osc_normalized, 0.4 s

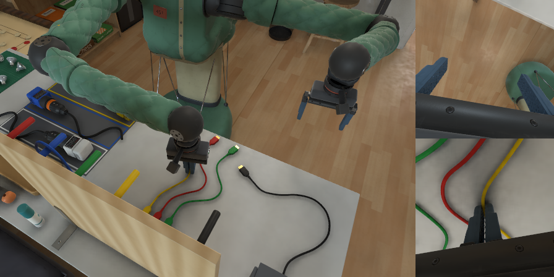R 723 321 15, 0 0 -100, 19 -98 0, 4. L 492 647 121, 0 0 -100, 0 -100 0, 110. Camera 1127 525 743, -58 -21 -79, -35 94 0

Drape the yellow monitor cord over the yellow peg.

[0.048, 0.026, 0.372, 0.107, -0.010, -0.350, 1.00, 0.000, -0.001, 0.001, 0.000, 0.000, 0.000, -1.00]
